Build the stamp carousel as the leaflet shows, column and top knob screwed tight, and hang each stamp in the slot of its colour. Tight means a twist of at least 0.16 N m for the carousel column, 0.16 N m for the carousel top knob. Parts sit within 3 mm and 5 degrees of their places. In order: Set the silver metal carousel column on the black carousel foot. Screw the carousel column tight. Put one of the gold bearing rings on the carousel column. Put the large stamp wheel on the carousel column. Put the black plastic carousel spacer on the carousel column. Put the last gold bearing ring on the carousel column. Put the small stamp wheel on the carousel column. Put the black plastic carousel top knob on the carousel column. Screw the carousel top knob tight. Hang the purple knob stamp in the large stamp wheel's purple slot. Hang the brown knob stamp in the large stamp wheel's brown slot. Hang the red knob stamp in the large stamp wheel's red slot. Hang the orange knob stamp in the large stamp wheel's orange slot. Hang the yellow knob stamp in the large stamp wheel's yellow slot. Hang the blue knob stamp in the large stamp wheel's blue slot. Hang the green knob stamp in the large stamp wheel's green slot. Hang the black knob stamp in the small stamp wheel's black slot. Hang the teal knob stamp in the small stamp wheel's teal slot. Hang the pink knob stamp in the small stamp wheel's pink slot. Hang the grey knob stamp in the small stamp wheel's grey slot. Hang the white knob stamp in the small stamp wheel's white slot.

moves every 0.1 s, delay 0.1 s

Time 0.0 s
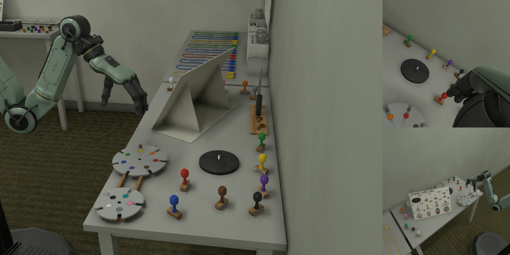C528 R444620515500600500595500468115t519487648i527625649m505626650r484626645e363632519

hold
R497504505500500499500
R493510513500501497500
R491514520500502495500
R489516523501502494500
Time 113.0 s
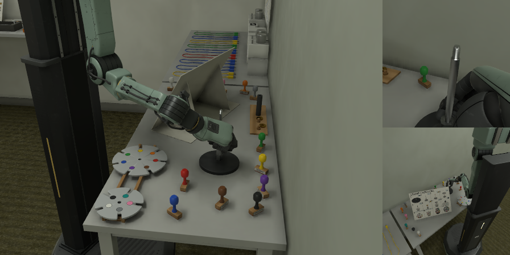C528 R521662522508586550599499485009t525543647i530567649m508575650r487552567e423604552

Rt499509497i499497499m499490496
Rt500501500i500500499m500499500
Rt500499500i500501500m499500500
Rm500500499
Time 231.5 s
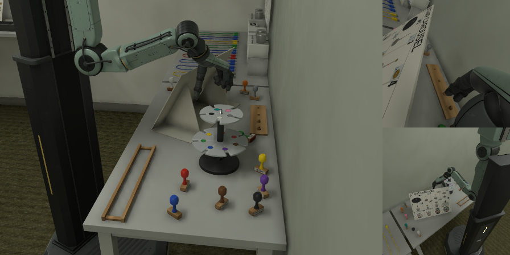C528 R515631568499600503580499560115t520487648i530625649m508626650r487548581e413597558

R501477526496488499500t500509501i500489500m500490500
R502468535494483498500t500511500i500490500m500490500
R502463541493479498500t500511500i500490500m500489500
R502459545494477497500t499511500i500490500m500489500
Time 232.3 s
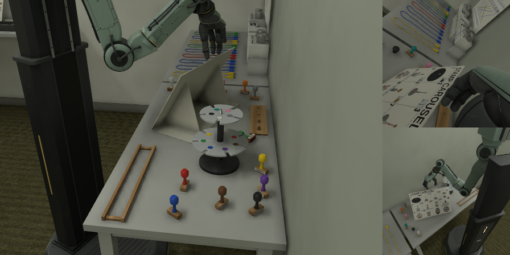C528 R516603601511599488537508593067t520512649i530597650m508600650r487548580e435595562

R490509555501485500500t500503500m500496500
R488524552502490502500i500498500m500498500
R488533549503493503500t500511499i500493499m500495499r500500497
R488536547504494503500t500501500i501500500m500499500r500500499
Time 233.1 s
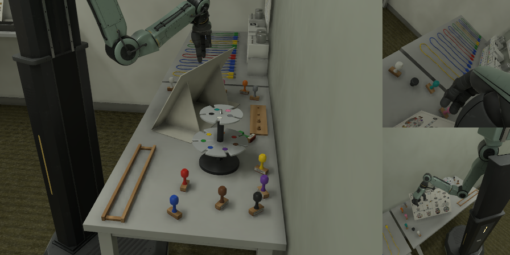C528 R506624646508599493508506599059t519517649i531596650m508595650r487548580e436594573

R488536548504494503500
R488535547503494502500
R487536546503494502500
R487535546503494503500
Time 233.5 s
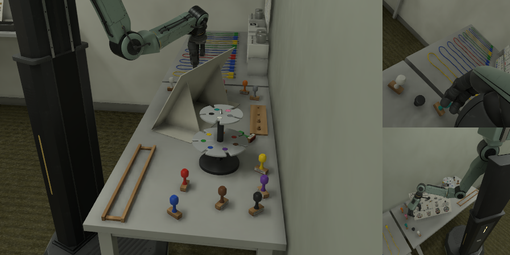C528 R500640667504600497498503600059t519517649i531596650m508596650r487548580e439591580

R489534543503495503500
R491535536503496502500
R493533526502497501500
R495527514502498500500
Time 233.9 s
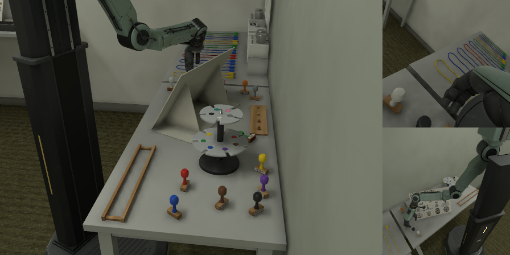C528 R495655684500600499490501600059t519517649i531596650m508596650r487548580e444586591

R498519504
hold
R500502500
hold
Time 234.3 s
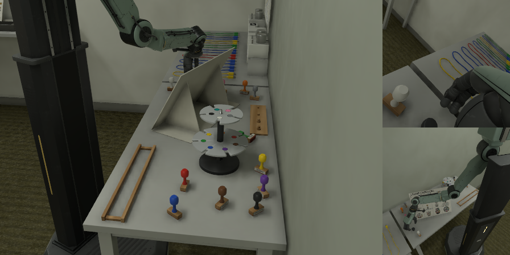C528 R494662687500600500489500599059t519517649i531596650m508596650r487548580e446584595

hold
R499508500t500503500i500497500m500497500
R497517500t500507500i500493500m500493500
R497520501t500510500i500490500m500490500
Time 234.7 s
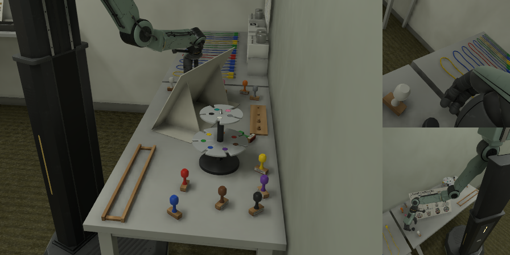C528 R493664687500600500489500599056t520518649i531594650m508594650r487548580e446584595

R497518502500501500500t500511500i500489500m500490500
R498514502t500511500i500489500m500490500
R498511501500500500500t500510500i500489500m500489500
R499506500t500509500i500494500m500495500
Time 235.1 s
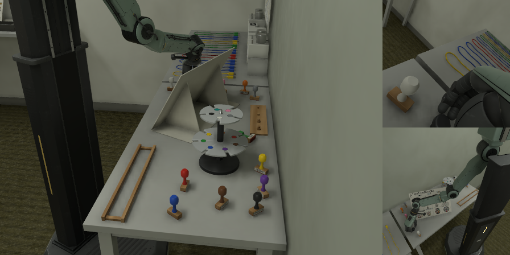C528 R492672687500600500490500599030t520531649i531580650m508581650r487548580e448583598

R500503500t500504500i500495500m500495500
Rt500502499i499498499m500499499
Rt501506498i499496499m500497499r500500497
Rt501511497i499494498m500496498r500500496
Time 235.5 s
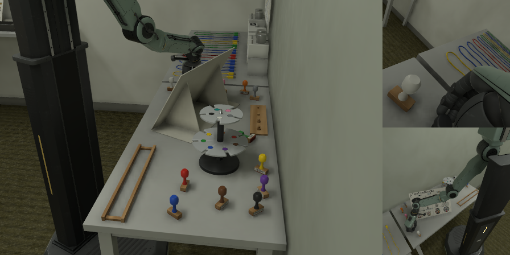C528 R492673688500600500490500599024t519533649i531577650m508577650r487548580e448582598

hold
Rt501512497i499493498m500495498r500500496
hold
R499498499r500500497
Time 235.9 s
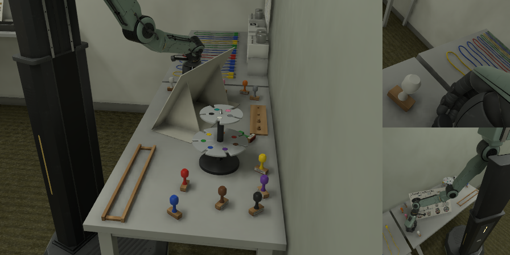C528 R492673688500600500490500599023t520534649i531576650m508577649r487549575e448582598

R499493499r500501497
R500483500
R501474500r500501497
R500466499
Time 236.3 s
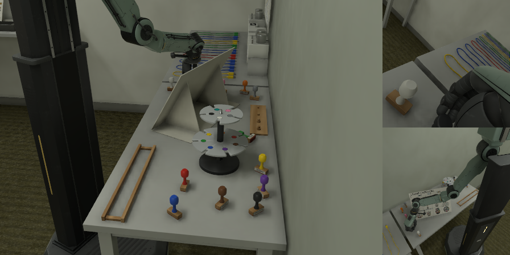C528 R492668688500600500490500599023t519534649i531576650m508577649r487549571e447583597

R500463500r500501497
R500476500
hold
Rr500501499
